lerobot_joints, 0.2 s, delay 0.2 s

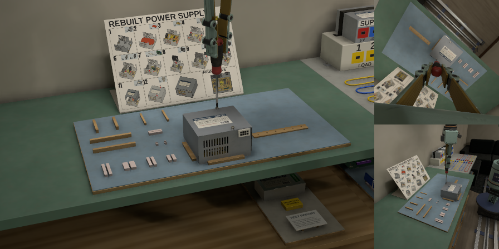R joints 12 41 68 -2 69 -153, 938 -205 288, 3 -3 -100, 63 78 -1, 30. Torso joints 67. Base. Camera 914 1263 816, 7 -89 -46, -100 -6 -3
{"j1.pos": 12.2, "j2.pos": 41.0, "j3.pos": 68.0, "j4.pos": -1.6, "j5.pos": 69.1, "j6.pos": -152.8, "grip.pos": 17, "t1.pos": 66.6, "forward.pos": 0.0, "left.pos": 0.0, "turn_left.pos": 0.0}

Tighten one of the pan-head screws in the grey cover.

{"j1.pos": 11.9, "j2.pos": 41.8, "j3.pos": 66.9, "j4.pos": -2.2, "j5.pos": 70.3, "j6.pos": -132.4, "grip.pos": 12, "t1.pos": 66.5, "forward.pos": 0.0, "left.pos": 0.0, "turn_left.pos": 0.0}
